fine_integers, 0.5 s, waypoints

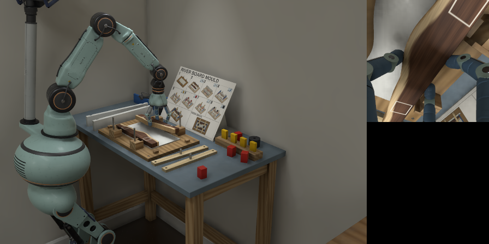R 400 -151 70, -4 2 -100, 100 -1 -4, 60, tips 0 -45 147, 28 20 146, -29 21 146. Base. Camera -924 -1851 931, 61 70 -37, 75 -66 0
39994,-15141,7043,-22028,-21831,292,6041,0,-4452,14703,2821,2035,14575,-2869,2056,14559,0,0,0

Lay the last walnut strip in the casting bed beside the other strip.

40188,-15751,5678,-22094,-21881,275,3613,0,-2752,14347,2183,1013,14293,-2233,1106,14301,3,-22,-1
